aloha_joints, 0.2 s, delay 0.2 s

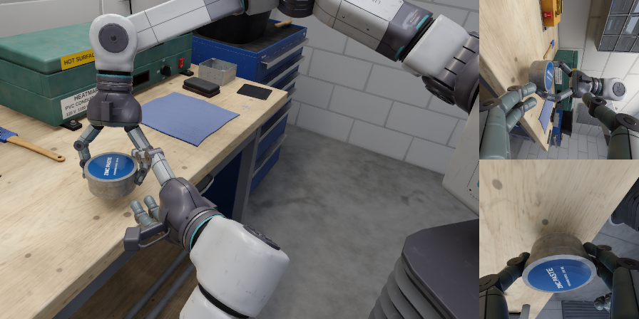R joints -55 130 33 68 -37 63 16, 647 -381 959, 6 32 -94, -93 37 6, 76, tips 0 -49 145, 12 42 147, -12 47 147. L joints 62 9 -67 73 -80 18 -49, 613 -254 1028, 34 -92 -16, 5 -15 99, 66, tips 0 42 145, 12 -41 146, -12 -41 147. Torso joints 246. Camera 663 201 1366, -35 -77 -53, -94 33 13
[1.078, 0.156, -1.176, 1.277, -1.404, 0.318, -0.852, 0.52, 0.000, 0.042, 0.145, 0.012, -0.041, 0.146, -0.012, -0.041, 0.147, -0.958, 2.276, 0.579, 1.188, -0.652, 1.106, 0.283, 0.61, 0.000, -0.049, 0.145, 0.012, 0.042, 0.147, -0.012, 0.047, 0.147, 0.246]

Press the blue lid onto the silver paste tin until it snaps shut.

[1.098, 0.183, -1.184, 1.311, -1.416, 0.322, -0.808, 0.52, 0.000, 0.041, 0.145, 0.012, -0.041, 0.147, -0.012, -0.041, 0.147, -1.026, 2.265, 0.586, 1.184, -0.622, 1.042, 0.241, 0.49, 0.000, -0.037, 0.145, 0.012, 0.032, 0.146, -0.012, 0.038, 0.146, 0.246]
